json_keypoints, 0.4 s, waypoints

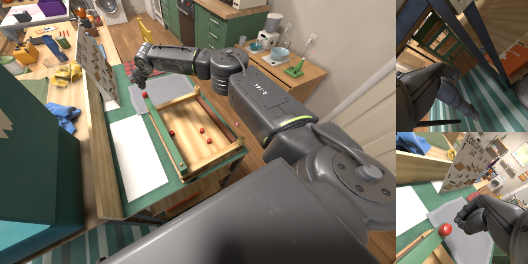R 714 -59 1009, 4 1 -100, 94 33 4, 0, tips 11 38 101, 20 38 103, 5 44 106, -9 35 50, -18 34 45. L 141 320 720, 0 0 -100, -100 0 0, 81, tips 13 10 103, 18 -89 104, 3 -90 105, -11 -90 102, -24 -88 86. Base. Camera 116 -32 1435, 50 -26 -83, -47 -88 0
{"right": {"points": [709.9, -60.2, 1128.7, 704.8, -62.3, 1008.4, 723.7, -55.7, 1009.2], "thumb": [10.9, 38.2, 100.8], "index": [19.9, 38.3, 103.5], "middle": [4.8, 44.0, 106.3], "ring": [-8.6, 35.0, 50.2], "little": [-17.9, 33.7, 45.4]}, "left": {"points": [141.2, 320.3, 839.5, 90.6, 320.3, 719.7, 191.2, 320.3, 719.4], "thumb": [12.7, 10.3, 103.3], "index": [17.7, -89.0, 104.3], "middle": [3.3, -89.5, 105.3], "ring": [-10.6, -90.1, 102.1], "little": [-23.7, -87.9, 85.8]}, "base": [0.0, 0.0, 0.000]}

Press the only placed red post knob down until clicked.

{"right": {"points": [710.4, -60.7, 1143.9, 705.0, -62.8, 1023.6, 724.2, -56.1, 1024.3], "thumb": [12.7, 35.5, 101.7], "index": [20.6, 39.9, 104.0], "middle": [5.0, 40.4, 104.5], "ring": [-8.7, 34.9, 50.2], "little": [-17.6, 33.8, 45.5]}, "left": {"points": [141.2, 320.2, 839.4, 90.7, 320.3, 719.5, 191.3, 320.3, 719.4]}}
